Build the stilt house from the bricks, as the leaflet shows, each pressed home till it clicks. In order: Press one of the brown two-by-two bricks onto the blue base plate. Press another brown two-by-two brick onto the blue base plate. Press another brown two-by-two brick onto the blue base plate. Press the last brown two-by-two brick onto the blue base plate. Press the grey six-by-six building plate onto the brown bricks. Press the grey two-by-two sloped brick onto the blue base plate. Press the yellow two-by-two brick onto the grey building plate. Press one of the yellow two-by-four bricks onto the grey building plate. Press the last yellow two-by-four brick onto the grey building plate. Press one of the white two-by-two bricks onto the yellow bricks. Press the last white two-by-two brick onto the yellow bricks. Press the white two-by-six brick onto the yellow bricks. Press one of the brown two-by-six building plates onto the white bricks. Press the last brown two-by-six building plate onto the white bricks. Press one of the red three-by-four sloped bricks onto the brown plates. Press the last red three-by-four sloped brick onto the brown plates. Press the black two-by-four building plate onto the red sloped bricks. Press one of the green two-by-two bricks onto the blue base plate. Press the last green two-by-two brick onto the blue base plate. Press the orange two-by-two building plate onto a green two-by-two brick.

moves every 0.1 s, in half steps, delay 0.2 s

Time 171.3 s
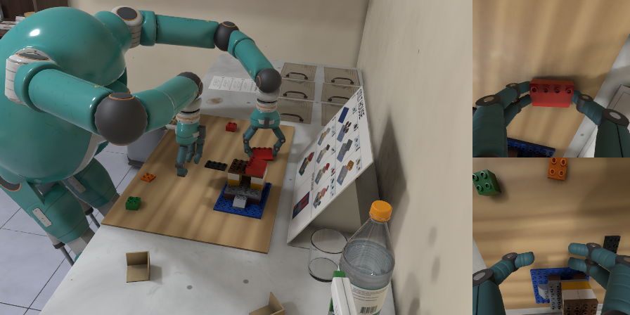C531 R475661503500600500525500597046t500468630i512531631m488531630e452590433 L527670550499600499600501500057t500538645i512463646m488463646e496604618

L493434485500552500500
L490438473500564500500
L486446464502566500500
L482460452502566502500
L481470444500566502500
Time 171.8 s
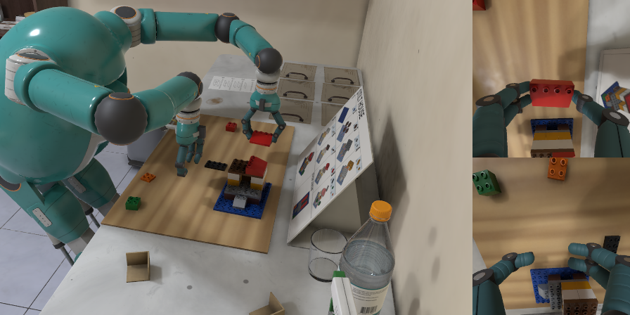C531 R475661503500600500525500597046t500468630i512531631m488531630e452590433 L525655545500600499590500456057t500538645i512463646m488463646e497596615

L478476439500568500500
L476480441500566500500
L476482439500566500500
L476482439500566500500
L476480439500566500500
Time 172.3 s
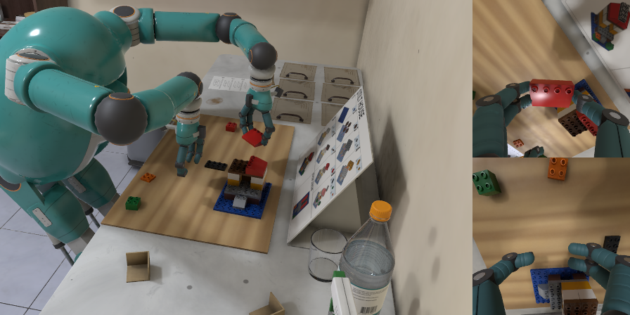C531 R475661503500600500525500597046t500468630i512531631m488531630e452590433 L519648529499600500548500412057t500538645i512463646m488463646e498594601

L476482439500566500500
L476484441498564500500
L478486443498560500500
L478494443500546500500
L479506447500530500500
